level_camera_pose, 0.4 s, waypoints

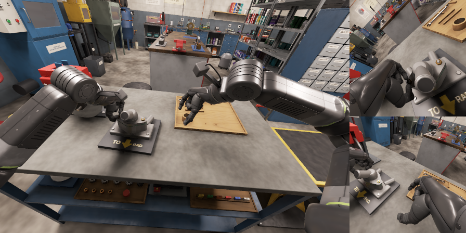R 56 275 361, -40 91 -7, -18 0 98, 47, tips 15 4 124, 15 89 124, 6 43 75, -10 40 66, -21 39 60. L -197 345 404, 1 100 6, -13 6 -99, 5, tips 17 -32 106, 18 -60 106, 7 -43 74, -10 -40 66, -22 -39 59. Base. Head -26 28. Camera 436, 6 63 78, 100 -9 0
R514569340460591493482500598047t500500500i500500500m500500500r500500500l500500500 L451586351501600506487506401005t500500500i500500500m500500500r500500500l500500500 B500500500 E500500

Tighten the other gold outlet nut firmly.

Rt500501500i500499500m500500499r500500499 L452586352501600506478506403006i499498501m499500500r500500499
